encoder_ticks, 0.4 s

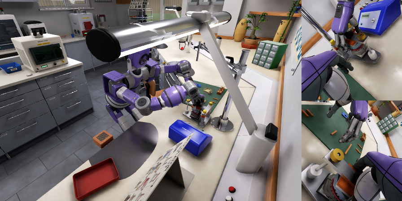R joints 118 12 -63 69 87 -74 -43, 617 71 89, 26 1 -97, -2 100 0, 66, tips 15 5 124, 24 83 126, 7 89 125, -10 40 66. L joints 109 64 -54 126 76 -83 36, 485 188 93, -1 0 -100, -92 38 1, 82, tips 15 2 124, 24 -95 126, 6 -95 125, -10 -40 67. Torso joints 309. Base. Camera 889 -763 690, -54 64 -54, 78 63 -2
3393,2183,1336,2830,3043,1201,1555,66,15,5,124,24,83,126,7,89,125,-10,40,66,3294,2771,1435,3480,2913,1103,2459,82,15,2,124,24,-95,126,6,-95,125,-10,-40,67,309,0,0,2048

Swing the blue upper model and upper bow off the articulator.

3393,2183,1336,2830,3043,1201,1555,46,18,49,115,22,64,123,6,68,121,-10,40,63,3294,2771,1435,3480,2913,1103,2459,82,15,1,124,24,-95,126,7,-95,125,-10,-40,67,309,0,0,2048
